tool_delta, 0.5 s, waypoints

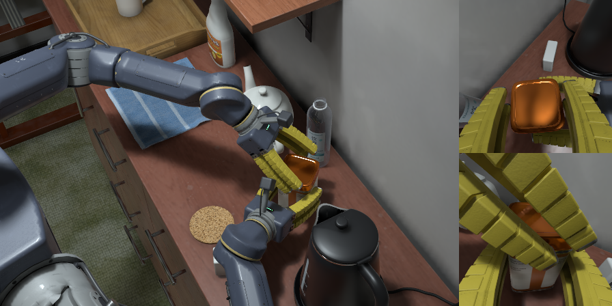R 67 1220 933, 52 26 81, 84 0 -54, 73. L 76 1162 933, 67 69 -28, -39 1 -92, 79. Camera 1279, -5 76 65, 100 7 0

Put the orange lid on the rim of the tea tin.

R500500500500500500492 L499500501500500500511
